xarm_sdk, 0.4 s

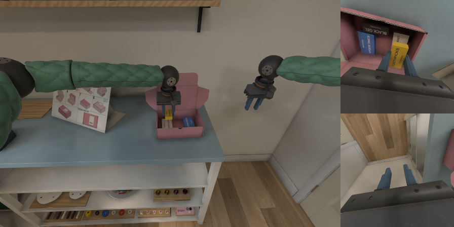R 752 -422 159, 14 0 -99, -3 100 -1, 34. L 774 -17 117, 13 1 -99, -3 100 1, 34. Base. Head -2 35. Camera 151 -7 561, 81 -3 -58, -3 -100 0
right.set_servo_cartesian([751.8, -421.8, 158.7, -179.7, 7.8, -178.2])
right.set_gripper_position(261)
left.set_servo_cartesian([773.5, -17.4, 117.3, 179.7, 7.7, -178.5])
left.set_gripper_position(265)
base.move(0.0, 0.0, 0.0)
head.move(-1.9, 35.0)

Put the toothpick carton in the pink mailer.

right.set_servo_cartesian([777.7, -362.2, 161.1, -179.9, 7.9, -178.2])
left.set_servo_cartesian([799.0, -71.9, 115.8, 179.6, 8.2, -178.0])
left.set_gripper_position(189)
base.move(0.0, -0.2, 0.0)
